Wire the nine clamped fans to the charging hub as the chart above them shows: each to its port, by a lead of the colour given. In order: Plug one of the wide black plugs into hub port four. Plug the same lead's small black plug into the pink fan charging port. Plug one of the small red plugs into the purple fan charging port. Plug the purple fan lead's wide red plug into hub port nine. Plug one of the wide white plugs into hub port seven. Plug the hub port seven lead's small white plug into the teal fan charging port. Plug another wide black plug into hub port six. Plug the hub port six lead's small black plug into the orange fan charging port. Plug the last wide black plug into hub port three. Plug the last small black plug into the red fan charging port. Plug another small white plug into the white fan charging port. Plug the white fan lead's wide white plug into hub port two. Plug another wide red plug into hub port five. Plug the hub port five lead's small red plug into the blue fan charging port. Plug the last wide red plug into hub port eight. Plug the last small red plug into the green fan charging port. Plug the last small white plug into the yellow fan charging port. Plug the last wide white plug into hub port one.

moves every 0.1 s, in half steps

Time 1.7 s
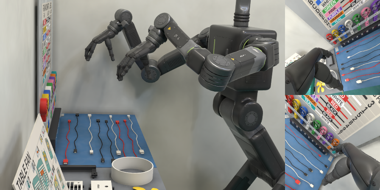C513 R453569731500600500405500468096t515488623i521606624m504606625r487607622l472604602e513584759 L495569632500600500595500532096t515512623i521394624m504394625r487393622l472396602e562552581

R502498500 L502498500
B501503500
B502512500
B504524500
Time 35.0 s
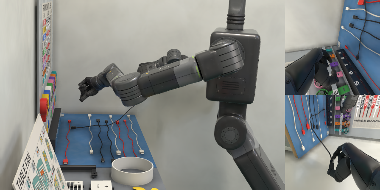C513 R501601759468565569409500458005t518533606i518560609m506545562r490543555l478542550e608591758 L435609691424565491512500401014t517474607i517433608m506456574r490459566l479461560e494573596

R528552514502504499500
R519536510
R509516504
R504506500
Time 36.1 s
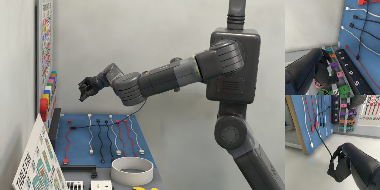C513 R505609761470564570408501460005t518533606i518560609m506545562r490543555l478542550e615592755 L435609691424565491512500401014t517474607i517433608m506456574r490459566l479461560e494573596

hold
hold
R521516498499508503500 L510498515501484502500
R545534499499518503500 L517498532501468502500
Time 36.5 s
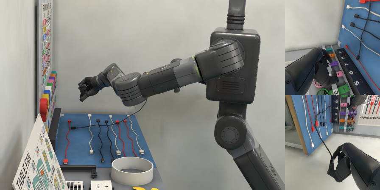C513 R507612761471564571407500463005t518533606i518560609m506545562r490543555l478542550e616593754 L435609693425565487518500402014t517474607i517433608m506456574r490459566l479461560e494573598

R558548498499524503500t501512493i502488493r500500501l500500501 L525498543500460500500e522502592
R559546500500524500500t501511494i502489494 L522496541498458501500e519478594
R558548498500522500500 L519496535498464501500e516466585
R555546498502522499500 L514496526501470502500e515468571
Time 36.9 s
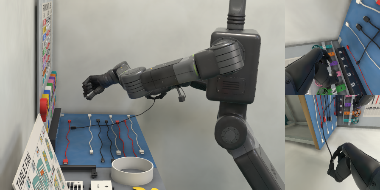C513 R519621762482565574403499477005t518533606i518560609m506545562r490543556l478542551e626600742 L440609700431564467542500409014t517474607i517433608m506456574r490459566l479461560e498571615

R555546498502524499500 L508498514500482500500e513480545
R554546496502522499500 L503498505500492500500e508490523
R554546499500522500500 L500498500500498500500
R552544499500520500500
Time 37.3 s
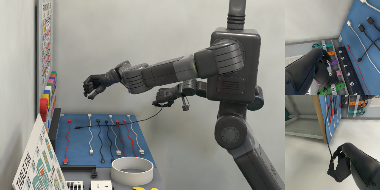C513 R530631762494565576400500492005t518533606i518560609m506545562r490543556l478542551e634604728 L440609701433564463548500412014t517474607i517433608m506456574r490459566l479461560e500568621

R540534499500516500500
R529522498500512500500
R513510500
hold
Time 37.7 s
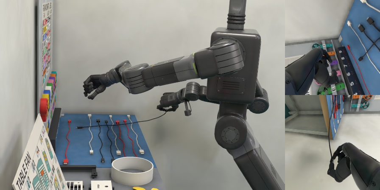C513 R536635762499565576400499499005t518533606i518560609m506545562r490543556l478542551e637605720 L440609701433564463548500412014t517474607i517433608m506456574r490459566l479461560e500568621

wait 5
L499500498
hold
hold
L499498498
hold
L498504496t500498500i500502500
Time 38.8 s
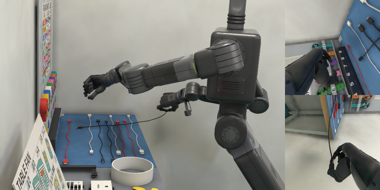C513 R536635762499565576400499499005t518533606i518560609m506545562r490543556l478542551e637605720 L440609702433564463548500412014t517474607i517433608m506456574r490459566l479461560e500568621

L492530498500504500500t500497499i500503499l500500499
L485562497500508500500t500498500i500501500l500499500
L480580497500510500500t500498499i500502499
L480586497502510499500t500500501i500500501
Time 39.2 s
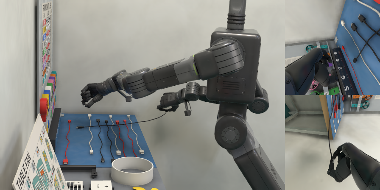C513 R536635762499565576400499499005t518533606i518560609m506545562r490543556l478542551e637605720 L437621701431564466544500410010t517471606i518435607m506457574r490459566l478461560e502572621

L483582498502510499500t500501500i500499500
L485576497502510499500t500501500i500499500l500501500
L487560498500508500500
L490542498500506500500
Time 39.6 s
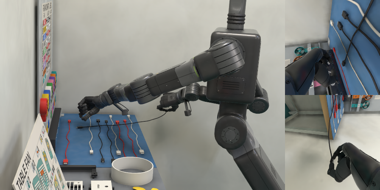C513 R536635762499565576400499499005t518533606i518560609m506545562r490543556l478542551e637605720 L434635702430565470538500408012t517472606i518434608m506457574r490459566l478461560e506578624

L496520500
hold
hold
L499498498
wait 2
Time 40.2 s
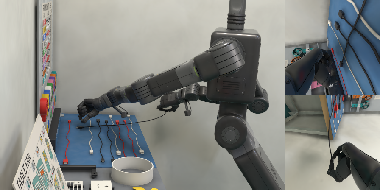C513 R536635762499565576400499499005t518533606i518560609m506545562r490543556l478542551e637605720 L434637702429565471538500407012t517472606i518434608m506457574r490459566l478461560e507579625

L501516497501504502500
L501534497501506502500
L501542497500506500500
L500530500
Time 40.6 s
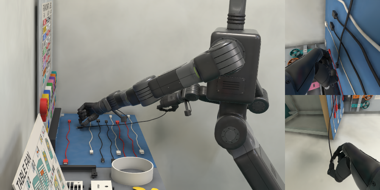C513 R536635762499565576400499499005t518533606i518560609m506545562r490543556l478542551e637605720 L434642702428564473535500406012t517472606i518434608m506457574r490459566l478461560e509580627

R499498498 L501522497500502500500
L501516497
L499512498
L499510498
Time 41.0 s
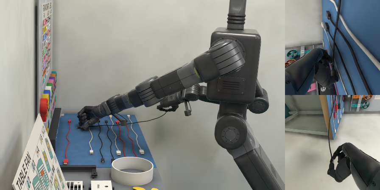C513 R536635762499565576400499499005t518533606i518560609m506545562r490543556l478542551e637605720 L434645702428564474534500406011t517472606i518434607m506457574r490459566l478461560e512581629

Rt500510494
Lt501500501i500500501
hold
Lt502500501
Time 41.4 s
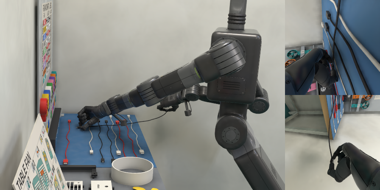C513 R536635762499565576400499499005t517533606i518560609m506545562r490543556l478542551e637605720 L434645702428564474534500406011t516472606i518435607m506457574r490459566l478461560e512581630

hold
Lt501495501i500504501
Lt501495500
Li500505500
Li501505500
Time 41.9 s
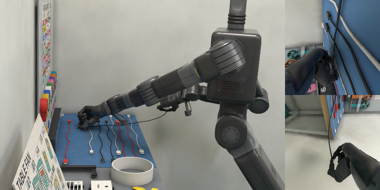C513 R536635762499565576400499499005t517533606i518560609m506545562r490543556l478542551e637605720 L434645702427564474534501406007t517468606i518436608m506457574r490459566l478461560e512581630

Li501505500
Lt501498500i501505500
Li501506499
Lt500497500i501506499
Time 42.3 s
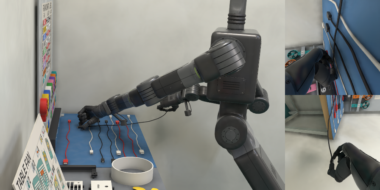C513 R536635762499565576400499499005t517533606i518560609m506545562r490543556l478542551e637605720 L434645703427564475534501406003t517466606i518438609m506457574r490459566l478461560e512581630

Li501506499
Lt500501500i500504499
Lt501494496i502509495m500500499r500500499l501499499
Lt502486491i503517489m500500497r500500497l501500497
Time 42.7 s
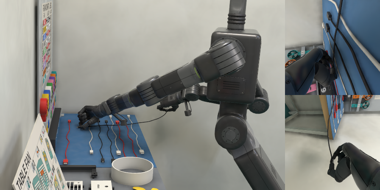C513 R536635762499565576400499499005t517533606i518560609m506545562r490543556l478542551e637605720 L434645703427564475534501406001t517464606i518439608m506457574r490459566l479461559e512581630

Lt503480487i505522485m500500497l501500497
Lm500500497r500500497l501500497
Lm500500497r500500497l501499497
Lt503480487m500500497
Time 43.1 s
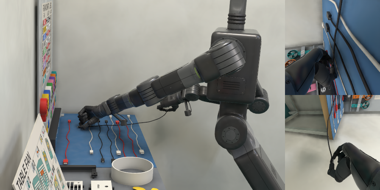C513 R536635762499565576400499499005t517533606i518560609m506545562r490543556l478542551e637605720 L434645702428564475534501406001t517464605i518440607m506456570r491460562l479461555e512581630

Lm500500497r500500497l500500498
Lm500500497l500500498
Li505522486m500500497r499500497l500500498
hold
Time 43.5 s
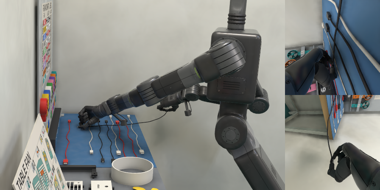C513 R536635762499565576400499499005t517533606i518560609m506545562r490543556l478542551e637605720 L434645702427564475534501406001t517464606i518440608m506456565r490460558l479460553e512581630

Lm500499498r500499498l500499499
hold
hold
R497510499501500497500 L498502492m500499499r499499499l500499499
R497522499 L498494492
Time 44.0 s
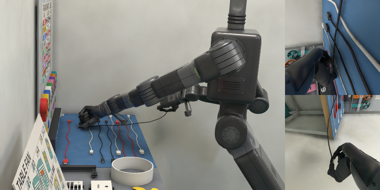C513 R536636762499564576400500499005t517533606i518560609m506545562r490543556l478542551e637605720 L434645702428564474534500406001t517464606i518440608m506455563r490458557l478459551e512581629

R496530497 L498480492
R498526496 L497466495t503481487i504520486r500498499e474486477
R500512496 L500452496t503485491i504516490m500500499l500499499
R502494495 L502444495t502490494i502512493m500500498r500499498
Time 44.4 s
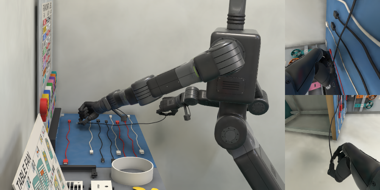C513 R535640762500564577400500499005t517533606i518560609m506545562r490543556l478542551e637606717 L434638701428564474534500406001t518464606i518440608m506455562r490457556l478458550e507579624

R502466487500494500500 L501432493500502500500t501492494i502510494m500500499r500499499
R501442481500486500500 L500426491
R490430473500476500500 L498426488500504500500t501490494i502511494m500500501r500500501
R476434472500470500500 L497432486500506500500t501490495i502510495
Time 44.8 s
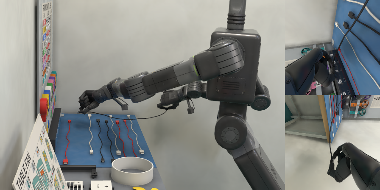C513 R534630758491564576401500488005t517533606i518560609m506545562r490543556l478542551e640602723 L434625700427564476532500405002t518465605i518441608m506455562r490456555l478457550e501575617

R447450474500470500500 L488446482500512500500t501491495l500501501
R420466477500470500500 L481460478500516500500
R397478482500472500500 L477472474500518500500e474474455
R390484486500472500500t501511494i503488492 L477476474502520499500e476476459
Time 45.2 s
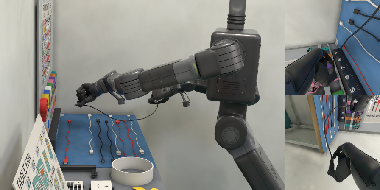C513 R518624754477564573405501469005t517533606i518560609m506545562r490543556l478542551e630600737 L431617696425564484522500402002t518465606i518441608m506455562r490457556l478458551e495571608

R386486486500474500500t501514493i503485491 L476480477501520497500
R386486486500474500500t501516491i503484489 L474484477502518499500
R386486486498472501500t502518490i502482488 L469492480500512500500
R389486487498472501500t502520488i501480486 L466504484500508500500
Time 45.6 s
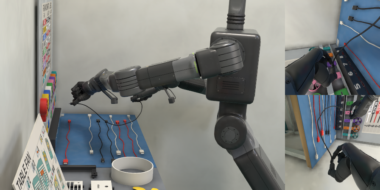C513 R498622752466564569411501455005t516533606i519560609m506545562r490543556l478542551e610601748 L426615693424564491512501401002t518465606i518441608m506455562r490457556l478458551e492567602

R388484485498472501500t504522486i504478484 L462512489
R385484484498472501500 L461518491
R388484485498472501500 L460518492
R388486485499472503500 L464514492
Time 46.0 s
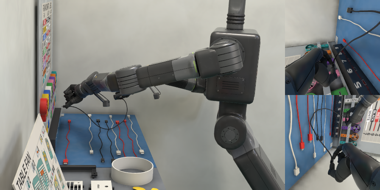C513 R473619749453565560422501438005t516533606i519560609m506545562r490543556l478542551e590598754 L417619691424565492510500401002t518465606i518441608m506455562r490457556l478458551e493566605

R392486485499474503500 L468508492
R397486485499476503500 L477504494
R418488487498480501500 L484500495
R443490487498484501500 L491498496
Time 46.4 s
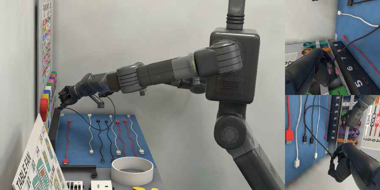C513 R454617747445565553431501427005t516533606i519560609m506545562r490543556l478542551e573594754 L413620691424565493510500400002t518465606i518441608m506455562r490457556l478458551e494566609

R473494492
hold
Rt504519489i504481488r500500499
Rt503514492i502485491m500500499l500500499
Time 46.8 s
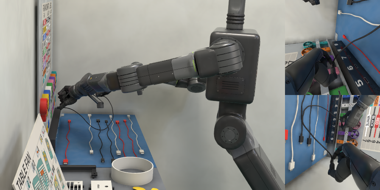C513 R452617746443565551433500425005t517533607i518560609m506545562r490543556l478542551e570593754 L412620691424564493510500401002t518465606i518441608m506455562r490457556l478458551e494566609

R501498497t503510494i502489493 L501498497
hold
Ri498490494m500500501l501500500
hold
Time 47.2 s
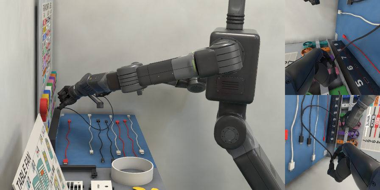C513 R452617746443565551433500425005t518533606i518560608m506545561r490543555l478542550e570593754 L412620691424564493510500401002t518465606i518441608m506455562r490457556l478458551e494566609

hold
hold
L499498494498500501500
L494496494496500500500
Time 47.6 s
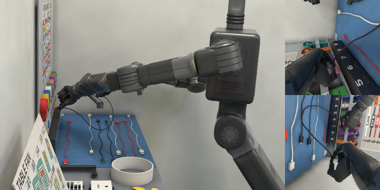C513 R452617746443565551433500425005t518533606i520560608m506545562r490543555l478542550e570593754 L412620690424564492510500401002t518465606i518441608m506455562r490457556l478458551e494566609

L492496493495500498500
L491496496495500498500
L495498496
L499498494
